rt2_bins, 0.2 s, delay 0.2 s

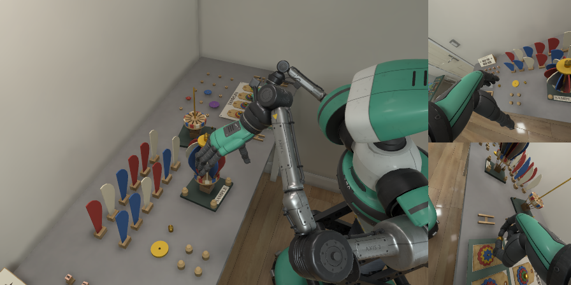R 244 -534 54, -1 0 -100, 87 49 -1, 2, tips 18 34 106, 19 57 108, 7 45 63, -10 43 56, -22 42 51. L 499 -16 343, 0 0 -100, -100 0 0, 96, tips 15 12 123, 21 -106 124, 4 -106 125, -13 -107 122, -28 -104 102. Base. Camera 616 592 975, -11 -73 -68, -99 15 0

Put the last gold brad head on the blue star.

0 126 126 122 128 128 128 255 128 128 128 128 128 128 128 128 128 128 128 128 128 128 128 128 128 128 128 128 128 0 128 128 128 128 128 128 128 128 128 128 128 128 128 128 128 128 128 128
